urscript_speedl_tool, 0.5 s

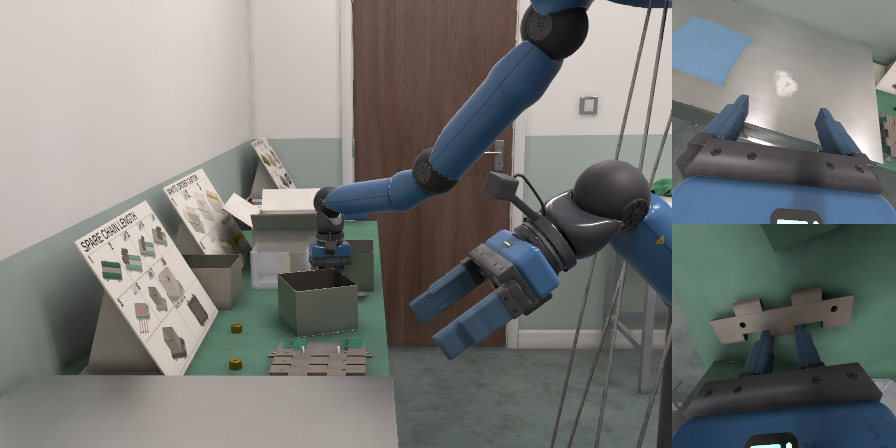R -21 497 1650, -1 100 0, -98 0 -21, 31. L 101 246 697, -81 57 -9, -12 0 99, 94. Base. Camera 512, 0 19 98, 100 1 0

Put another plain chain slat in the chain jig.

speedl(in_tool([0.001, 0.000, -0.019, 0.00, 0.00, 0.00]), a=5) # right
rq_move(255) # right
speedl(in_tool([0.000, 0.000, 0.000, 0.00, 0.00, 0.00]), a=5) # left
rq_move(0) # left
set_base([0.000, 0.000, 0.000])
